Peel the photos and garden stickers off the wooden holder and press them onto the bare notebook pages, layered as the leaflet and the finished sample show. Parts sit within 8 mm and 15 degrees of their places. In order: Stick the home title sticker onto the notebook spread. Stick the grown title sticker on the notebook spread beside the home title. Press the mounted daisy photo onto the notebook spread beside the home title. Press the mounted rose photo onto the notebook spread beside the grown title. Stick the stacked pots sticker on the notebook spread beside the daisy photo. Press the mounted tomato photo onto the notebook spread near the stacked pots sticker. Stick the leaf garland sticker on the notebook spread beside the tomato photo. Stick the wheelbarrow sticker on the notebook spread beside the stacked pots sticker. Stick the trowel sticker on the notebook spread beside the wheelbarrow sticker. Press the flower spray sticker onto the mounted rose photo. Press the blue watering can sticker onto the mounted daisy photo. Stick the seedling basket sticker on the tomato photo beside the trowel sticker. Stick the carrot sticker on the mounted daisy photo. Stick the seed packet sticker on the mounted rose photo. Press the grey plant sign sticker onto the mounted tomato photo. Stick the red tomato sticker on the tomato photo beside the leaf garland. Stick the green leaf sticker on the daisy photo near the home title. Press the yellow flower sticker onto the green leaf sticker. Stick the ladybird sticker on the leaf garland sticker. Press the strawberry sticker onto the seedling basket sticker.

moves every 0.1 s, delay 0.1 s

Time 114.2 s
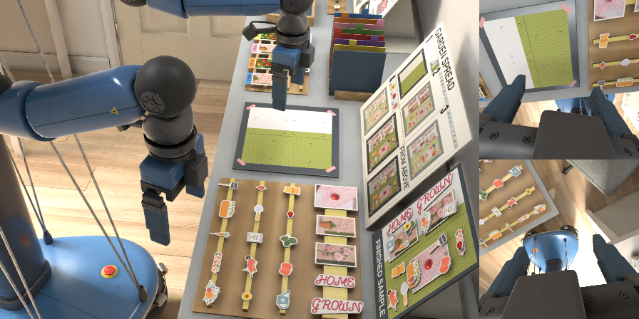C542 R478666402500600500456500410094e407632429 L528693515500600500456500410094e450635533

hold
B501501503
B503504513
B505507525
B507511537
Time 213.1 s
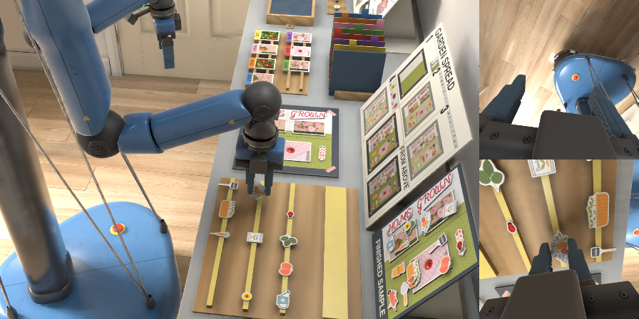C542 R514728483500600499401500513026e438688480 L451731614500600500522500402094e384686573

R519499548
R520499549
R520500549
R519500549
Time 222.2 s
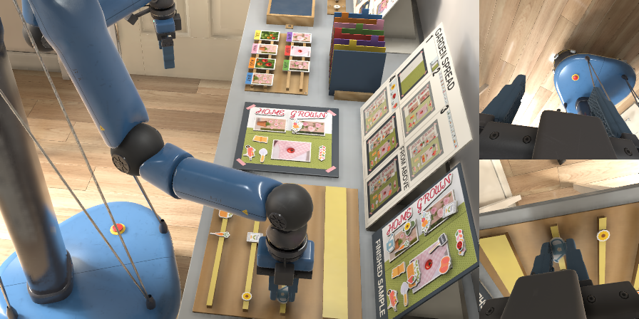C542 R521731417500600500401500512022e453682461 L451731614500600500522500402094e384686573

R497492548
R496496552
R496498552
R497500552
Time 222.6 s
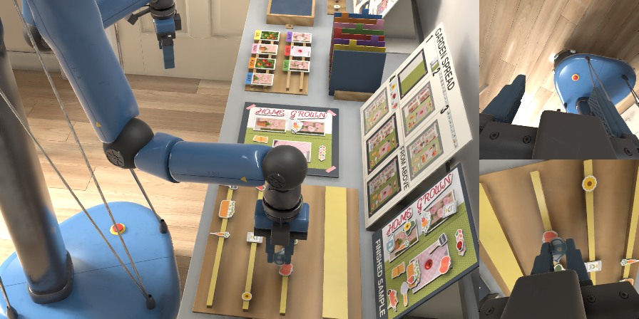C542 R519728438500600499401500512022e447686470 L451731614500600500522500402094e384686573

R497500552
R497500552
R497500552
R496500552
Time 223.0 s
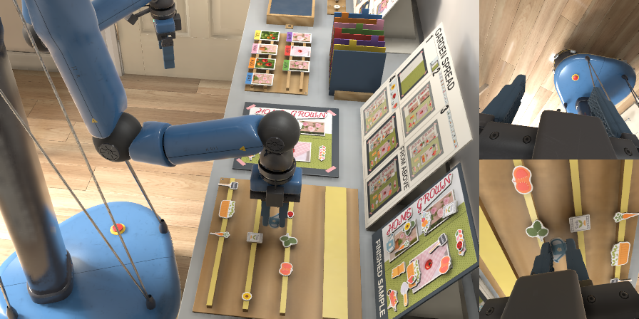C542 R518728461500600499401500512022e441687476 L451731614500600500522500402094e384686573

R497500552
R497500552501501500500
R497500552
R497501552
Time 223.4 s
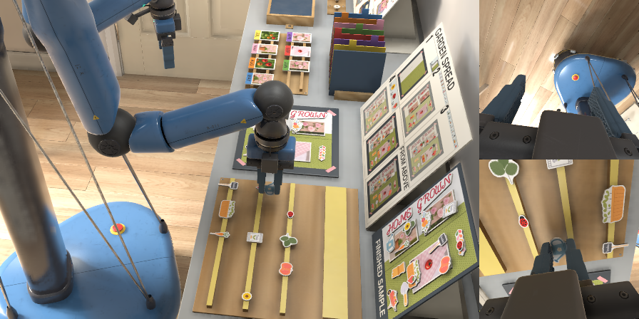C542 R517728484500600500401500513022e439688480 L451731614500600500522500402094e384686573

R498500553
R498500553
R497500552
R497500552
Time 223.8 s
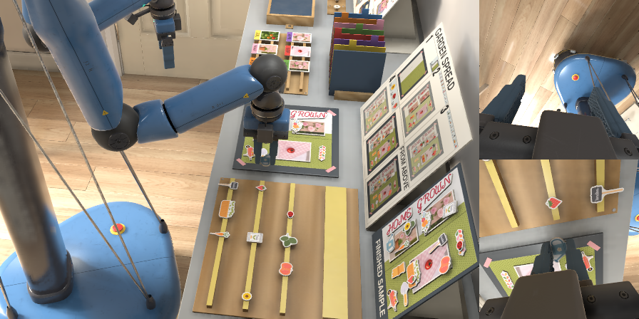C542 R516728507500600499401500513022e442687485 L451731614500600500522500402094e384686573

R498500553
R498500553
R497501552
R497503548
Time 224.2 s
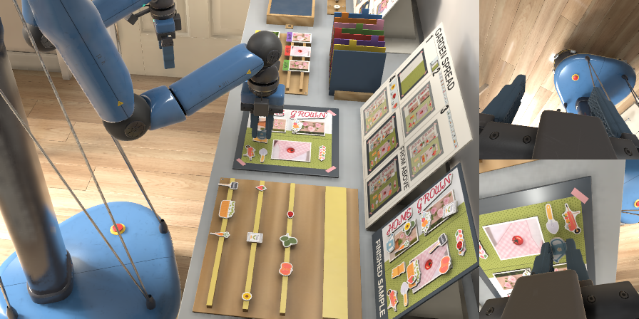C542 R515728530500600500401500513022e447685492 L451731614500600500522500402094e384686573

R498506542
R499510532
R499512522
R500508511
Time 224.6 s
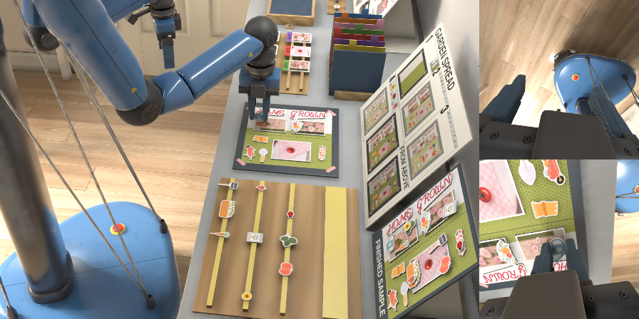C542 R514732548500600500401500513022e451683499 L451731614500600500522500402094e384686573

hold
hold
hold
R500504500
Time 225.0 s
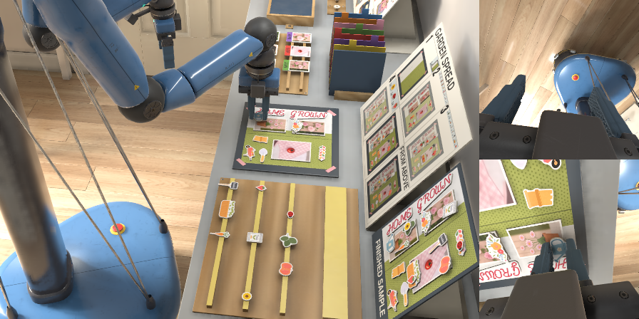C542 R514733548500600500401500513022e451683499 L451731614500600500522500402094e384686573

R500508500
R500508500
R500505500500501500510
R500502500500501500505
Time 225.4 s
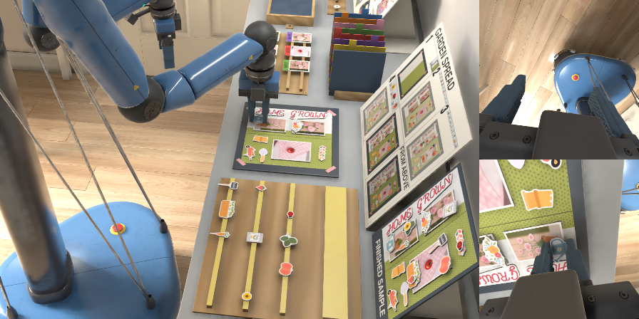C542 R514736548500600500401500513022e451683499 L451731614500600500522500402094e384686573

hold
hold
hold
hold
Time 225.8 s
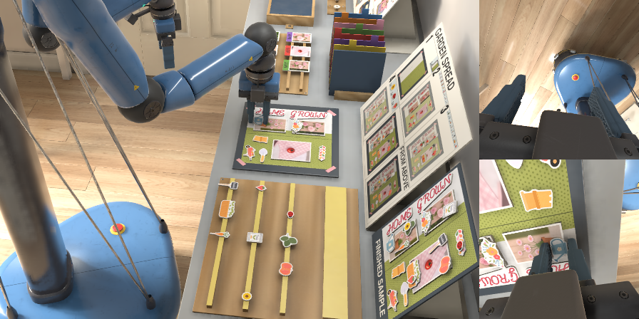C542 R514736548500600500401500514027e451683499 L451731614500600500522500402094e384686573

R500499500
R500496500
R500493500500500500479
R500495500
hold
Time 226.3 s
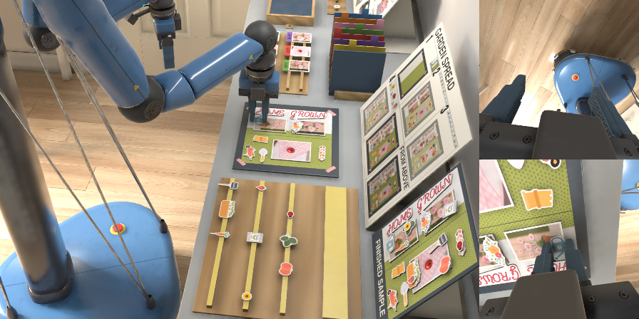C542 R514734548500600500401500514006e451682499 L451731614500600500522500402094e384686573

hold
hold
R500503500
R499506500
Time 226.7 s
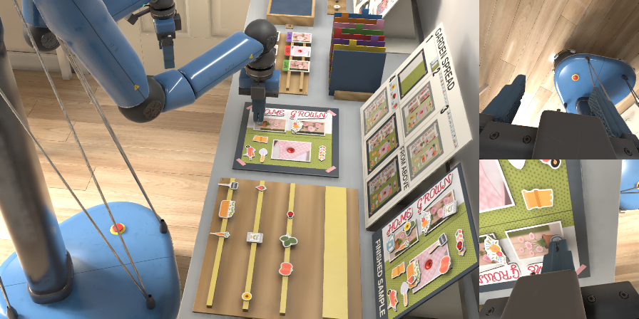C542 R514735548500600500401500514002e451682499 L451731614500600500522500402094e384686573

hold
R500502499
hold
hold
R500495500
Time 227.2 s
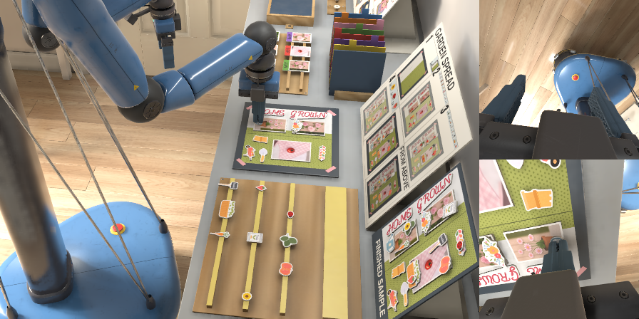C542 R514735548500600500401500514002e451683499 L451731614500600500522500402094e384686573

R499489498499500500540
R497485488500500500540
R494486475500500500540
R490489461500499500540
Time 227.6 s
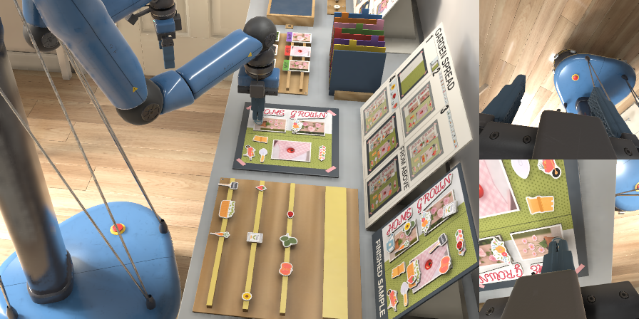C542 R513730543500600500401500514009e449684496 L452731614500600500522500402094e384686573

R488492451500500500534
R488496448
R488498448
R488500447
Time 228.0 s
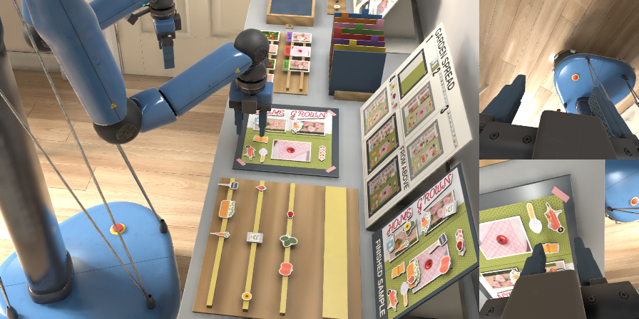C542 R506727518500600501401500514043e438688485 L451731614500600500522500402094e384686573

R488500447
R487500447
R487500448
R488501448
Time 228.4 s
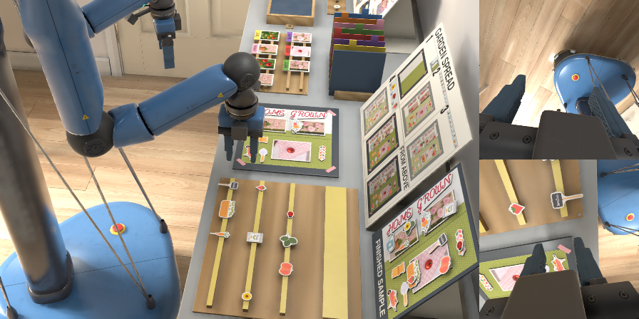C542 R501727498500600501401500514043e426689479 L451731614500600500522500402094e384686573

R488501448
R489502451
R490503457499499500500
R492504468
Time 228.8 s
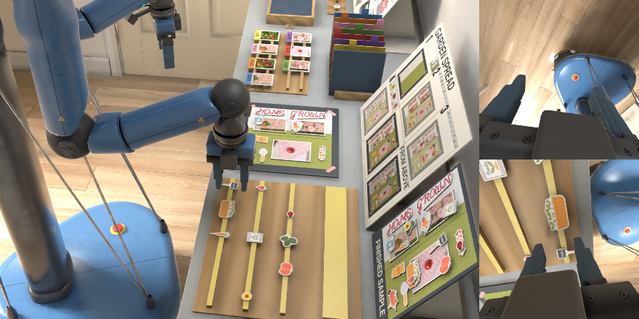C542 R496728477500600501401500513043e418688479 L451731614500600500522500402094e384686573

R495505478
R498504488
hold
hold
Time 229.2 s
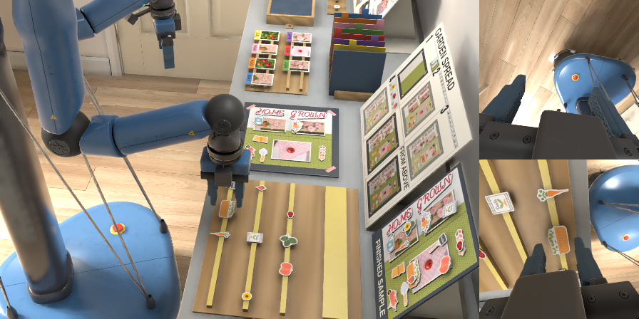C542 R495730471500600500401500513043e417688480 L451731614500600500522500402094e384686573

hold
R500506500
R500513500
R500513500
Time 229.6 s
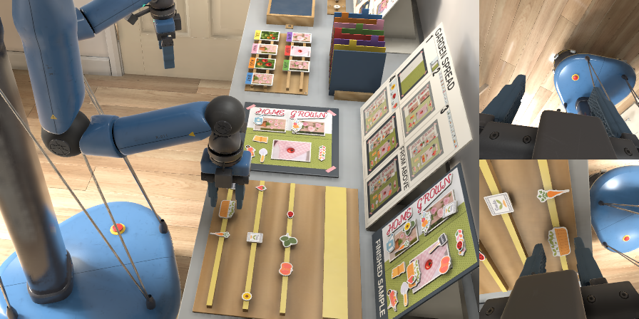C542 R495733471500600500401500513043e417688480 L451731614500600500522500402094e384686573

R500508500
R500504500
R500502500
hold
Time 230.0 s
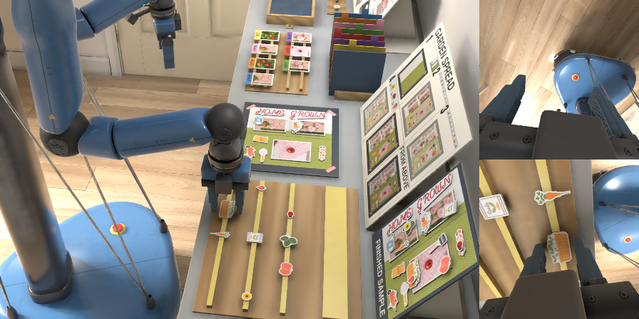C542 R495735471500600500401500513043e416688480 L451731614500600500522500402094e384686573

hold
R500500500500500500481
hold
hold
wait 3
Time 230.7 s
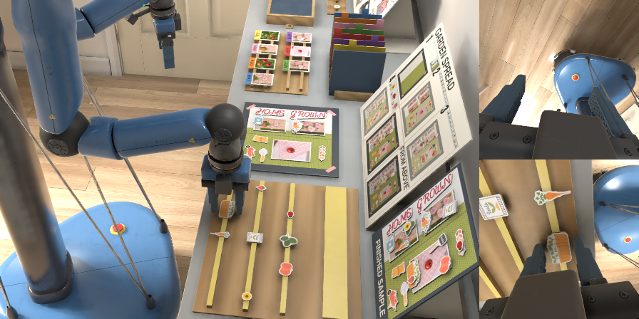C542 R495735471500600500401500513033e416688480 L451731614500600500522500402094e384686573

hold
hold
hold
R500499500500500500491
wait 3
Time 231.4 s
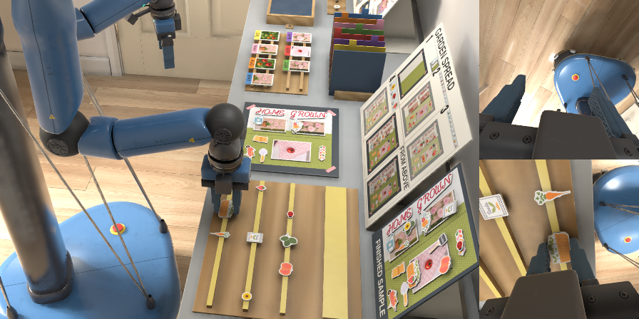C542 R495735471500600500401500513031e416688480 L451731614500600500522500402094e384686573

R500495500
R501490502
R507487512
R513487524
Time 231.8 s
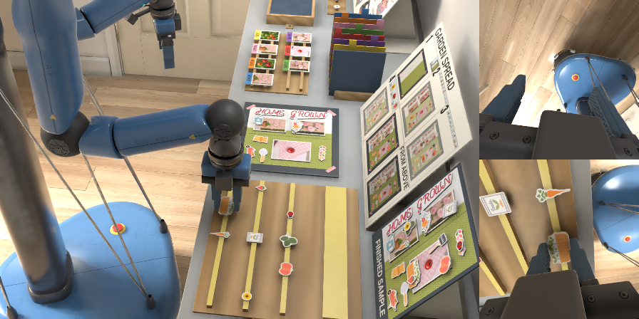C542 R496731473500600500401500513031e418688479 L451731614500600500522500402094e384686573

R520489536
R525492544
R527496548
R527498549
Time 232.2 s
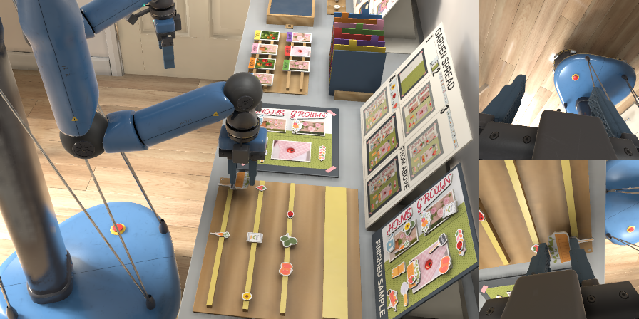C542 R506728491500600499401500513031e430689479 L451731614500600500522500402094e384686573

R527500548
R527501548
R525503544
R522506539
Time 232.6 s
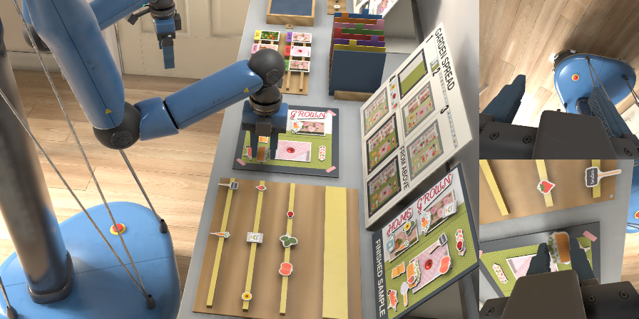C542 R518728512500600499401500513031e445686486 L451731614500600500522500402094e384686573

R516510530500501500500
R511512520
R506508509
hold
